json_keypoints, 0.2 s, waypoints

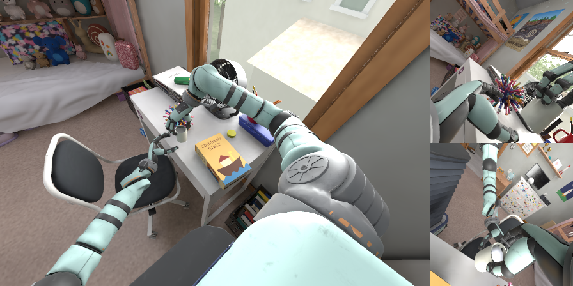R 479 -241 903, 0 0 -100, 18 98 0, 33, tips 13 15 104, 18 61 105, 3 60 105. L 508 -210 832, -11 -99 6, -99 11 5, 65, tips 8 -1 104, 18 -78 105, 3 -79 105. Camera 134 -55 1335, 41 -46 -79, -65 -75 10
{"right": {"points": [478.9, -241.5, 1022.8, 474.5, -267.5, 902.7, 484.2, -215.0, 902.8], "thumb": [12.7, 14.8, 104.4], "index": [17.6, 61.0, 105.2], "middle": [3.2, 60.4, 104.9]}, "left": {"points": [521.4, -91.4, 824.7, 466.1, -205.7, 833.8, 550.5, -215.2, 829.5], "thumb": [7.6, -1.0, 103.8], "index": [17.8, -78.2, 105.3], "middle": [3.2, -78.9, 104.9]}}

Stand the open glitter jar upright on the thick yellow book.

{"right": {"points": [438.9, -272.3, 1022.0, 433.7, -290.8, 902.0, 444.4, -254.0, 902.0], "thumb": [13.2, 37.8, 98.5], "index": [16.8, 46.6, 101.3], "middle": [3.3, 52.7, 102.7]}, "left": {"points": [521.3, -91.0, 824.8, 466.2, -205.4, 834.0, 550.5, -214.9, 829.7], "thumb": [7.7, -0.3, 103.9], "index": [18.4, -77.5, 105.0], "middle": [3.2, -79.0, 104.9]}}
